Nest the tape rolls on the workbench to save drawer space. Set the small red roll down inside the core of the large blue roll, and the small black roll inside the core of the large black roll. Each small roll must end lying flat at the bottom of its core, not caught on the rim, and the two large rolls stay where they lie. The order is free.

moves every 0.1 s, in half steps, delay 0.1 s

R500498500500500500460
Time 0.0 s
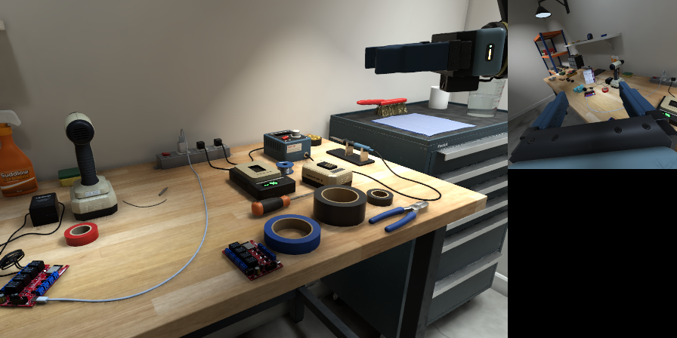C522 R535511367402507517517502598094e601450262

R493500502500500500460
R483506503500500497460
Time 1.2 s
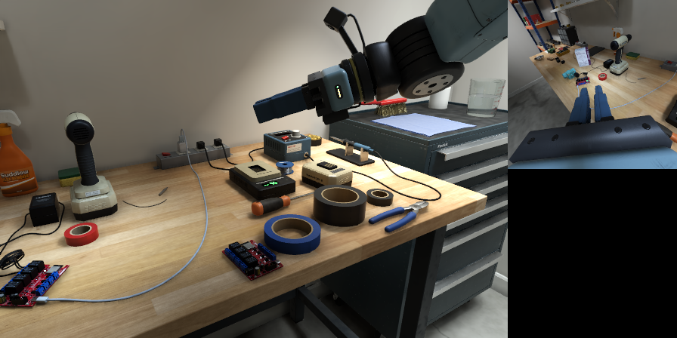C522 R496532380407534513514500599009e593450288

R408546531497498480500
R406546530498498482500
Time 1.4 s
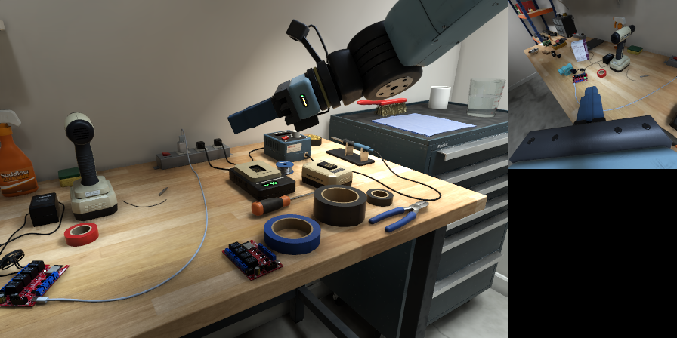C522 R486537383409541511512500599000e590451296

R409546530499498480500
R408546528499498480500
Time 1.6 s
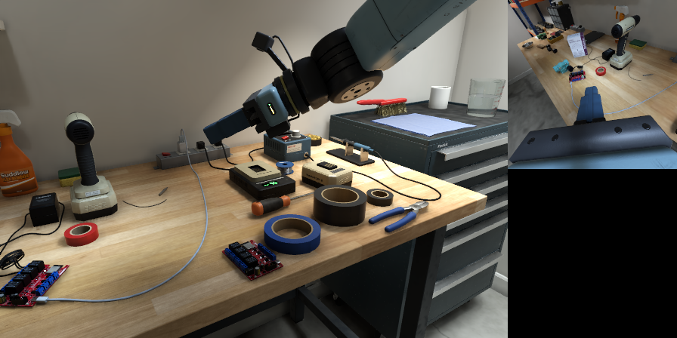C522 R476542386412547510511500599000e585453304

R409546530498498482500
R409546530498498482500
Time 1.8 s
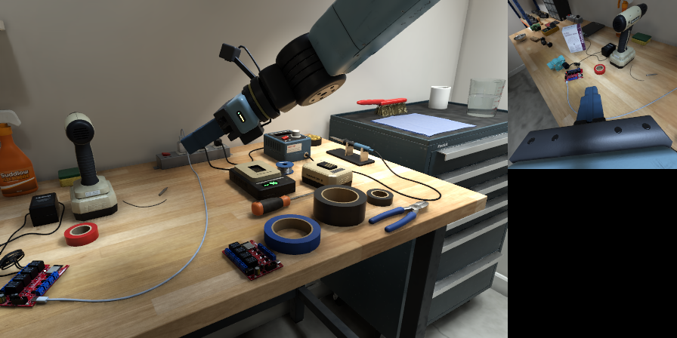C522 R468546389415552509511500599000e579456312

R409546530499498480500e422540551
R409548530499498480500e414544542
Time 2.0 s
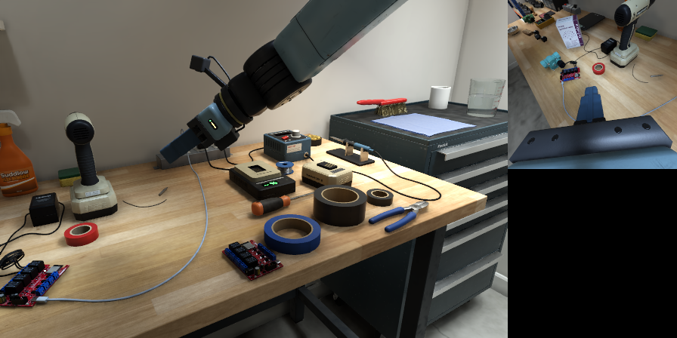C522 R456553393420559508510500600000e573460319

R409550527498498482500e409548538
R412550530498498482500
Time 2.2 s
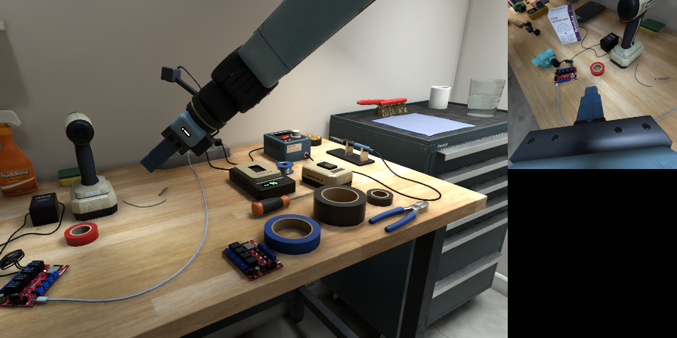C522 R449557395423564507509500600000e563465323

R413552528499498483500
R415556527499498483500
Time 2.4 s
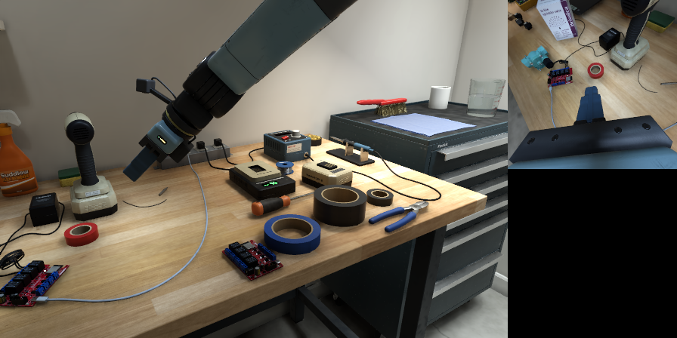C522 R437564399429570505507500600000e553471327

R423554524499498483500
R434548521500500486500
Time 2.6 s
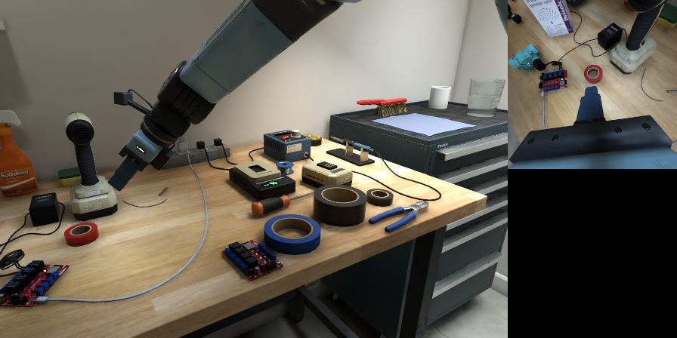C522 R428571402434575504506500600000e543478330

R455534516500500492500
R472522509501500496500
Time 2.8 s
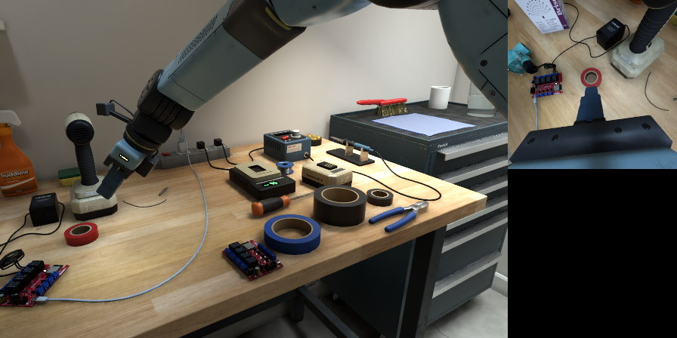C522 R421576404437578504506500600000e534484332

R487508505501500499500
R494502500
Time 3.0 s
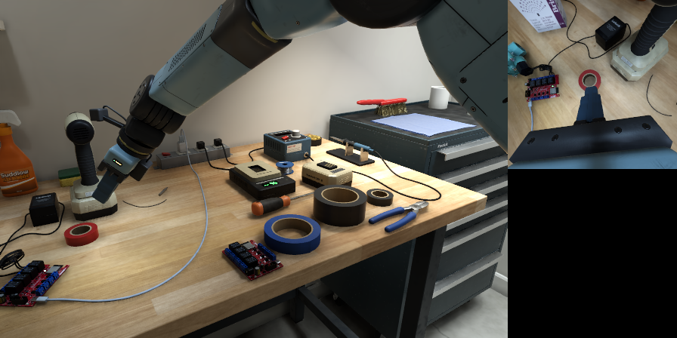C522 R419578405438579504506500600000e530488333

R500498500500500500500
hold
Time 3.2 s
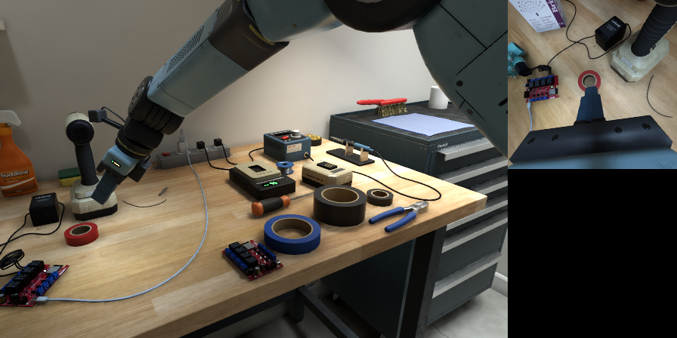C522 R419578405438579504506500600000e530488333

R501498499
hold
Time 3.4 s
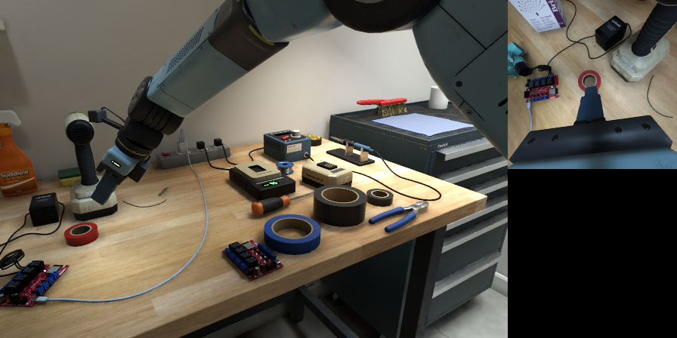C522 R419578405439579504506500600000e529488333

hold
hold
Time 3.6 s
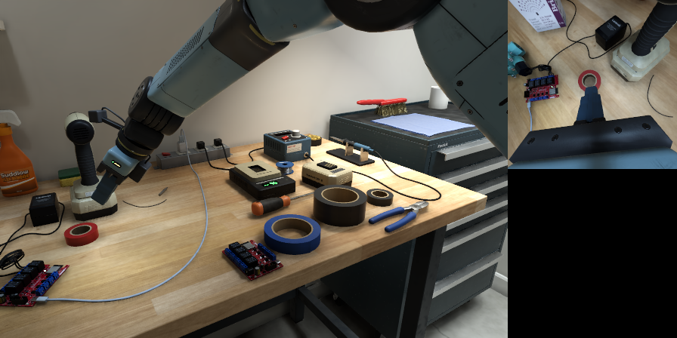C522 R419578405439579504506500600000e530488333

hold
R500494500
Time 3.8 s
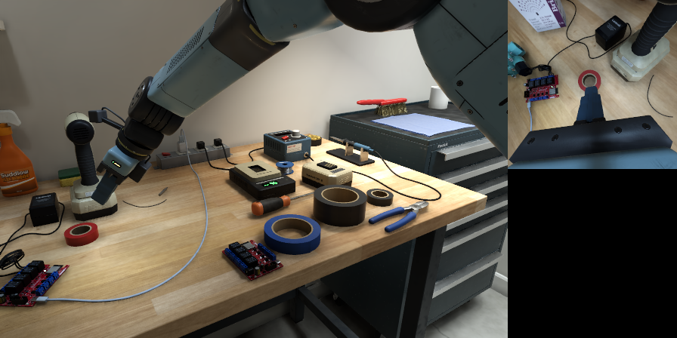C522 R419578405439579504506500600000e530488333

hold
R500496497
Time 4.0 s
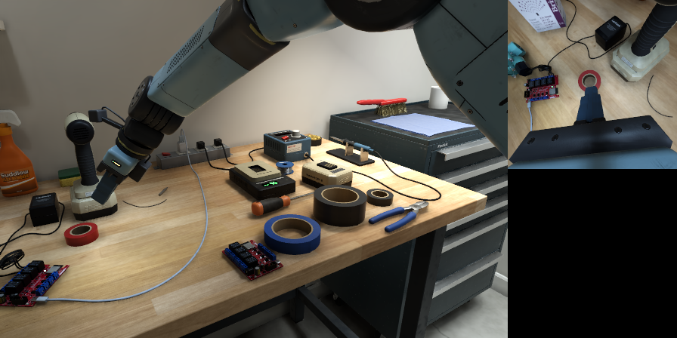C522 R419578405438579504506500600000e530488333

R500498497
hold
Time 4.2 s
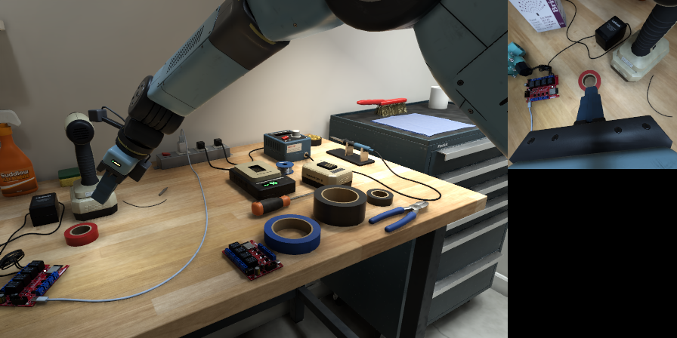C522 R419578405439579504506500600000e530488333

R499498499
R493504499500500497500
